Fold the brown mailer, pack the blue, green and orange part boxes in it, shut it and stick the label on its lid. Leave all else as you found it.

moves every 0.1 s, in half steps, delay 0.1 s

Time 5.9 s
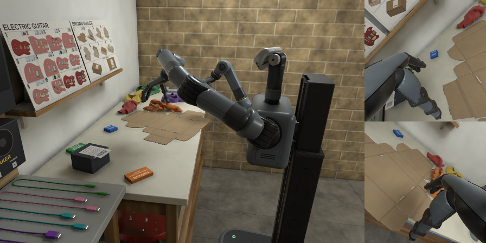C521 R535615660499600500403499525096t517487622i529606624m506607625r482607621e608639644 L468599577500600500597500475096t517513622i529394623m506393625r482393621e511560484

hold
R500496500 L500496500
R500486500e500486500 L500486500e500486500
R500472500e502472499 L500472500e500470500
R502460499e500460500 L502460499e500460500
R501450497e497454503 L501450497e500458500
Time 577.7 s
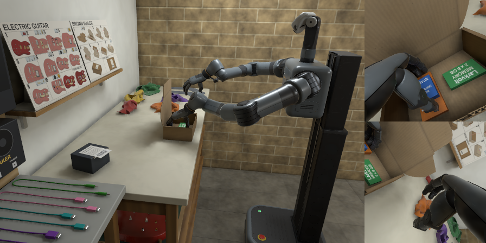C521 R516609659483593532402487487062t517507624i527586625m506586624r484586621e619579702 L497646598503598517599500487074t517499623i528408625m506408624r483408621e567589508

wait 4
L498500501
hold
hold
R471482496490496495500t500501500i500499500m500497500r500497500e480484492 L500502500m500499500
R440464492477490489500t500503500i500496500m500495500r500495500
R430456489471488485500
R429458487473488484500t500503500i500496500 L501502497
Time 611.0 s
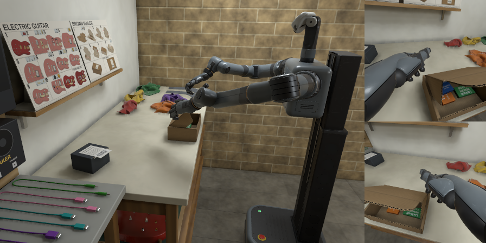C521 R522601633496587451402507521000t567595579i527581605m506585611r484579606e620581702 L504615568508580560599502484000t567405580i527419605m506415611r484421605e587553475

R508452480534484500500 L477500495480522522500
R509454478534484500500 L477500495482522521500
R508454476534486500500 L477500495482522521500
R508454474534486500500 L478500493482522521500
R502456457532486501500 L478500493482520521500
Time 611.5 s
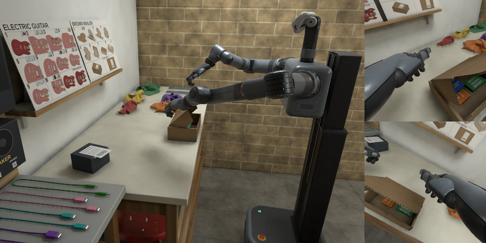C521 R524588629500598482400502508000t567595579i527581605m506585611r484579606e609570696 L497616566502590544591517461000t567405580i527419605m506415611r484421605e584552478

R494462436530488500500 L477500495482520521500
R482476415519492500500 L476502494480522522500e486490515
R471492400 L476502494481522524500
R467498397e443484423 L476500494482522521500
R470498405499500503500e455482427 L481502494483520519500
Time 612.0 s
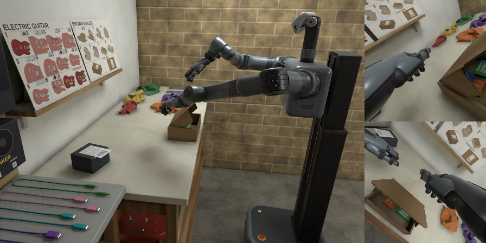C521 R520582608502600499400502501000t567595579i527581605m506585611r484579606e591563677 L490616564490595528576526440000t567405580i527419605m506415611r484421605e580550482

R483500440 L489500498490512512500
hold
R501500502
hold
hold
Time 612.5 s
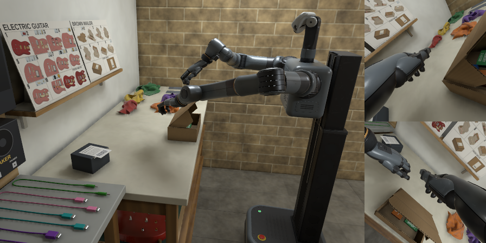C521 R517582597501600499400501501000t567595579i527581605m506585611r484579606e588562671 L488616563485596523569527433000t567405580i527419605m506415611r484421605e579551483

hold
hold
L499500498
hold
hold
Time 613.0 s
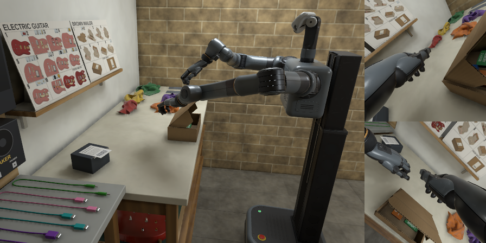C521 R517582597501600499400501501000t567595579i527581605m506585611r484579606e588562672 L488616563485596523569527433000t567405580i527419605m506415611r484421605e579551483

hold
hold
Lt502502501i500499502
Lt511520513i500495511m500497503r500499502
Lt507551532i501485518m500490509r499492508
Lt480579541i502479515m500484511r499482514
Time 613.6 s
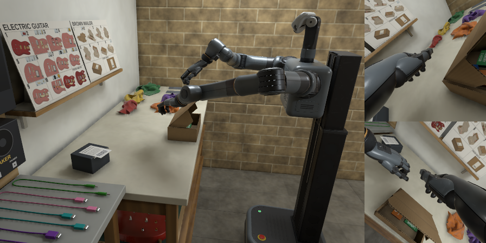C521 R517582597501600499400501501000t567595579i527581605m506585611r484579606e588562672 L488616563485596523569527433000t576423592i528411617m506412615r484419608e579551483

Lt446587531i501483507m500485509r498480512
Lt445563513r499484507
Lt463533500i500498500m500494502
Lt485514496m500496501r500496501
Lt494505498r500496500
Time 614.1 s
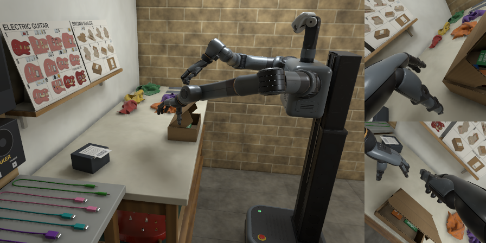C521 R517582597501600499400501501000t567595579i527581605m506585611r484579606e588562672 L488616563485596523569527433096t520511623i529394623m506394624r482396621e579551483

Lr500497500
Rt501499500i500501500
Rt512485508i501508504m500504501r500501500
Rt515447528i502525508m500517503r499509503
Rt491408538i504539504m500530502r498529505
Rt446388522i503536498m500534497r496540502
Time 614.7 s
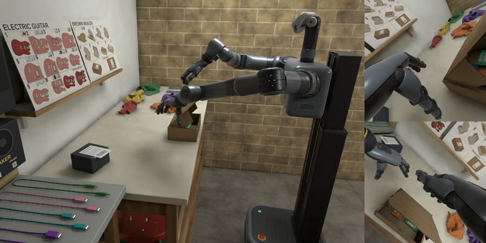C521 R517582597501600499400501501014t582566596i529598612m506595614r484584608e588562672 L488616563485596523569527433096t517513622i529394623m506393624r482393621e579551483

Rt438415502i502521494m500524495r496539495
Rt454453488i501511495m500518494
Rt482478488r499512495
Rt492483491
Rr500502499
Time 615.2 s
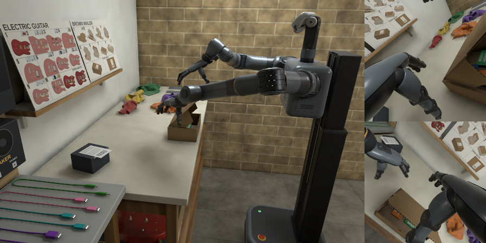C521 R517582597501600499400501501096t521480617i532629606m506630608r480630605e588562672 L488616563485596523569527433096t517513622i529394623m506393624r482393621e579551483

Rt497487491
hold
Rt500498497
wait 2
R493516487501502485500t500504503i499495505m500495505r501495505 L490530520492512496500
R489532474500506470500t500507508i499490509m500489509r501489509 L481560543486524490500
R483542470499506467500t500512509i499488510m500487510r501487510 L475574556485528486500
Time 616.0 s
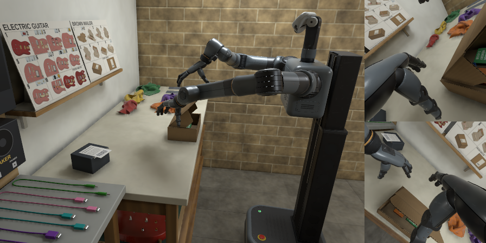C521 R516585594512599499401512503096t517467610i531626611m506627612r480626608e585562666 L486623567491598519563521425096t517513622i529394624m506393624r482393621e574555489

R484546472499506468500t500511507i498486510m500487509r501487509 L477574555483526487500
R490560478500506477500t499510505i499492505m500494504r501495504 L495570553483526489500
R493572486499504485500t500508504i499493504m500495504r501495503 L511562547484526491500
R494570496t499499499m500499500r500497502 L510536528490516495500
R496558499499500504500t499506503i499490504m500492503
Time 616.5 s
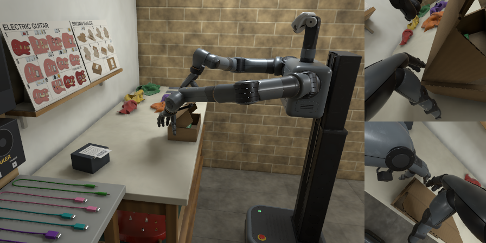C521 R513602590532595497405532506096t517481619i530612620m506614621r481614617e582567656 L486640579504600506546504411096t517513622i529394624m506393624r482393621e563567506

R511550496501500515500t500495497i500499500m500498501
R530548494501500521500t500500499i500498501m500499500r500497502
R531552497501500527500t501504501i500504498m500502499r500499500e519530546 L503500501
R529552498503500531500t501506503m500501500
R525550499502500535500t500506503i500502499
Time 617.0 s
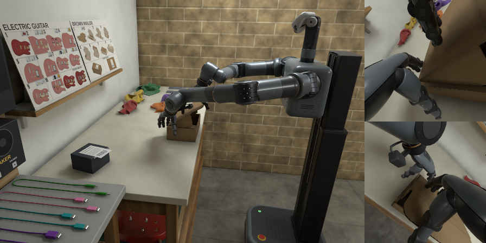C521 R519616588511599499401511507096t517479618i529610621m506612621r482611619e586576665 L485640579504600506546504411096t517513622i529393623m506393624r482393621e563567506

R520548497502500535500t500506503
R510532499501500521500t500507502
Rt500508502 Li500502501
Rt500508502 Li500503501
hold
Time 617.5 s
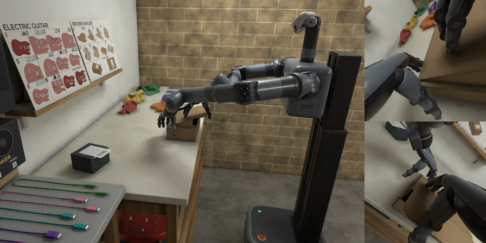C521 R521622588495600500400495506096t517484619i530611621m506612622r482612618e589581669 L485640579504600506547504412096t517513622i529393623m506393624r482393621e563567506

R497504503501502502500t499500500i500504498m500503498r500504498
R501518504500502506500t499490497i501509494m500509494r499509494 Li500503501
R505536502501502508500t499484490i502514490m500510492r499513491
R505544502500502513500t500481485i502513490m500511491r498514489
R506544500502502516500t500489487i501511491m500511491r499510492
R504544501501502521500t501496493m500509493r499507494 L504502499
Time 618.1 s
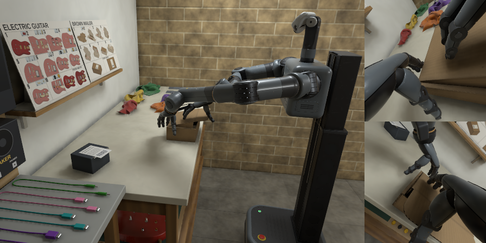C521 R522630588487599500401488508096t517464607i531625610m506624613r480626608e591586670 L485640579504600506547504412096t517513622i529395624m506393624r482393621e563567506

R504544501502502525500r500503497e510524503
R500544500501500527500e508522499
R496542499501500525500 Li500501500
R494526502502500516500 Li500499500
R496510501
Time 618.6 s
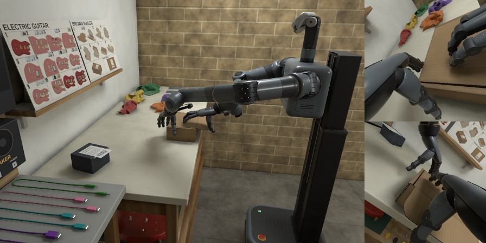C521 R522641588467594502406467508096t518464607i532630606m506631607r479631604e593592669 L485640579504600506547504412096t517513622i529395624m506393624r482393621e563567506

Rt499497495
hold
R496502501499502504500t499496494
R492508503500500513500
R488514502502500523500
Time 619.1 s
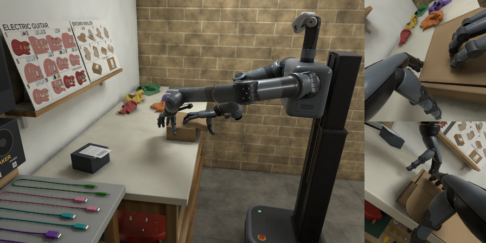C521 R522641588464593502407464508096t517463606i532630606m506631607r479631604e593593669 L485640579504600506547504412096t517513622i529394624m506393624r482393621e563567506

R484518502501500527500
R482520502502500529500
R475518502502500529500
R474516503501500527500e498512484
R482510502500500519500
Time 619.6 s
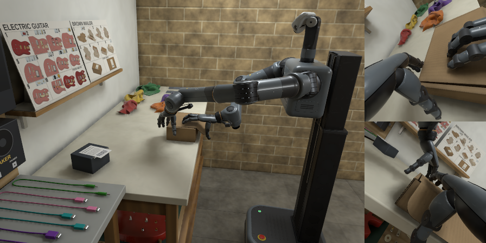C521 R517645588442582504419442507096t517463606i532630606m506631607r479631604e594598666 L485640579504600506547504412096t517513622i529394623m506393624r482393621e563567506

R496500501500500506500
R523476500500502494500
R546450498499502485500
R544436497498500477500e496468525
R529430498498500471500t499495494
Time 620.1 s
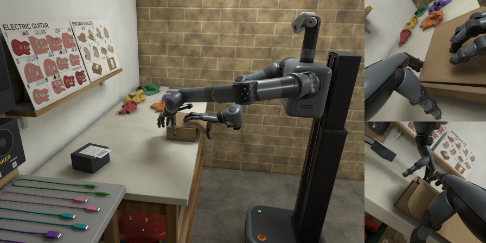C521 R523639588445583503417445507096t517464607i532630606m506631607r479631604e594595670 L485640579504600506546504411096t517513622i529394624m506393624r482393621e563567506

R516430498499502467500t499497497
R506434500498500465500t500498498 Li500499499
R498434501499500467500t500499499e483456500
R492434501499500467500 Li500498499
R484446502499500467500
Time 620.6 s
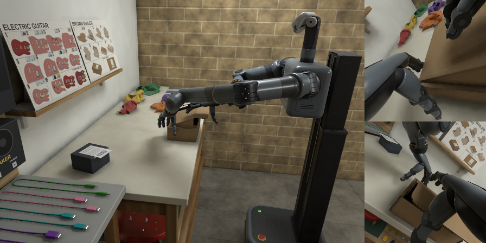C521 R526621587474596501404474508096t517463606i532630606m506631607r479631604e591584671 L486640579504600506546504411096t517513622i529397624m506393624r482393621e563567506

R480462503499500468500 Li500496498
R487478500500500481500 Li501495498
R496492499500500494500
Li501494498
Li500497499
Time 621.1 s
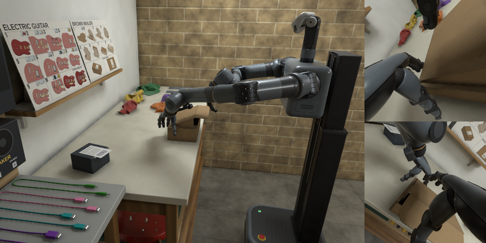C521 R524614587493600500401493508096t517463606i532630606m506631607r479631604e589580669 L486640579504600506546504411096t517513622i529395624m506393624r482393621e563567506

R501502502t500503502i500497503m500497503r500497503 Li500499499
R503506501499500504500t500506506i499491507m500491507r501492507 Li500501500
R504510501500498506500t500512510i499488510m500488510r501489510
R506512500500498506500t500511508i499488509m500488509r501488509
R504512501500500506500t500512507i499489508m500488508r501488508
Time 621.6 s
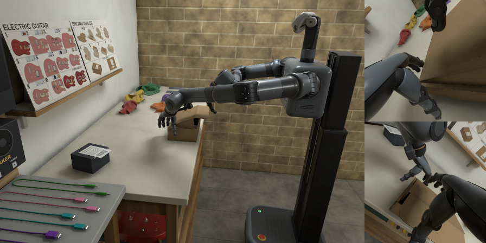C521 R524616587489599500401489507096t517472614i531621614m506622615r480622612e589582670 L486640579504600506546504411096t517513622i529394623m506393624r482393621e563567506

R503514501501500508500i499494504m500494504r501494504
R501514502501498508500t500506503i499495503m500495503r500495503
R492510503t499499500i500495502m500498500
R484508502499500503500t500492496i500498501m500498501
R481518500499500509500t500496497
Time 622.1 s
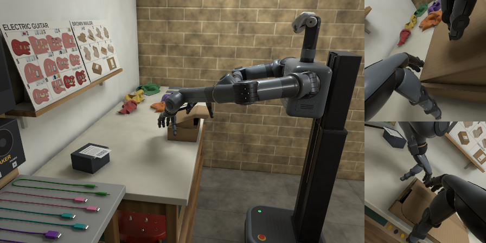C521 R523619588484599500402484506096t517481619i530610621m506612621r481612618e590584671 L486640579504600506546504411096t517513622i529394623m506393624r482393621e563567506

R482528502502500516500e505512502
R480528503502500525500t500503501e505512502
R476520504502500529500t500505502i500496501m500498500r500497502
R468510505500500523500r501494503
R462502507500500517500i500497501 Li500502501
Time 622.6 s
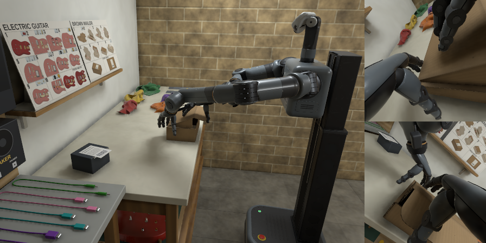C521 R517625588465594502406465506096t517478617i529609621m506611622r482610619e591587671 L485640579504600506546504412096t517513622i529392622m506393624r482393621e563567506

R458498509500500513500
R458496509501500510500 Li500504501
R458492509501502508500t499502501
R462492507500502506500e493490492 Li500504501
R476494504499500504500 Li500504501
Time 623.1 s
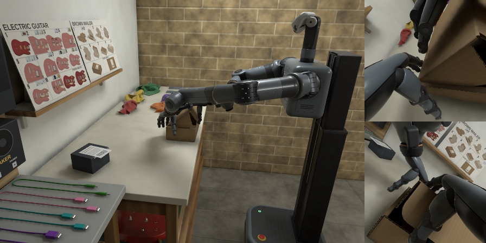C521 R506624590457590502410457506096t517480618i529607622m506610622r482606621e590587668 L485640579504600506547504412096t517513622i529394623m506393624r482393621e563567506

Rt500504501i500498501m500498501r500498500 Li499505502
Rt500504501 Li499506502
Ri500498501 Li499507502
R498500501t500500501i501505498m500504500r499508497 Li499507502
Rm500504499r499508497 Li499507502
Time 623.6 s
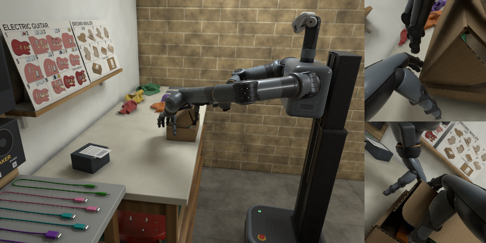C521 R504623591455589502411455506096t517483619i529605623m506608623r482604621e590586668 L485640579504600506547504412096t517513622i529398624m506393624r482393621e563567506

Li499508502
Ri500502499
Rt499501501 Li499507502
Li499506502
Rt499502501
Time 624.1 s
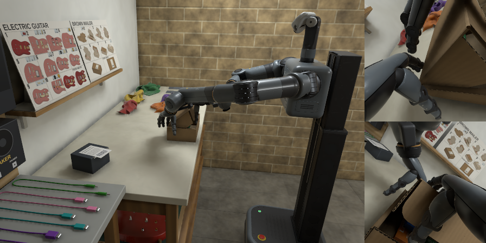C521 R504623590455589502411455506096t517479619i530611621m506612622r482612618e590586668 L485640579504600506546504412096t517513622i528402626m506393624r482393621e563567506

Rt500504501 Li500504500
Rt500505501 Li500503500
Rt500505501 Li500501500
Li500502501
Li500502501
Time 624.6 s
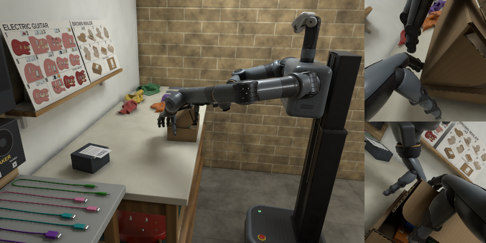C521 R504623590455590502411455506096t517483619i530611621m506612622r482612618e590586668 L485640579504600506546504411096t517513622i528402626m506393624r482393621e563567506

Li500501500
Li500501500
R498500501 Li500500499
hold
Rt499500500 Li500501500
Li500503501
hold
Li500504501
Ri499487504m500487503r501488503
Ri498485504m500485502r501485504
